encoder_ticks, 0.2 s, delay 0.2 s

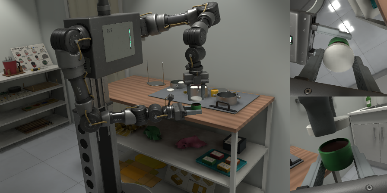R joints -1 -5 -46 92 9 -4 -5, 475 137 932, 80 61 1, 61 -80 0, 45. L joints 100 18 -112 111 -68 2 129, 467 131 996, 0 0 -100, 79 61 0, 53. Torso joints 826. Base. Camera 1043 -1014 1438, -58 75 -32, 80 59 -7
2038,1990,1525,3095,2148,2002,1994,45,3189,2251,769,3312,1270,2073,3517,53,826,0,0,2048

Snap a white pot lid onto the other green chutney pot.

2038,1990,1525,3094,2148,2001,1994,39,3210,2256,783,3322,1258,2095,3524,41,826,0,0,2048
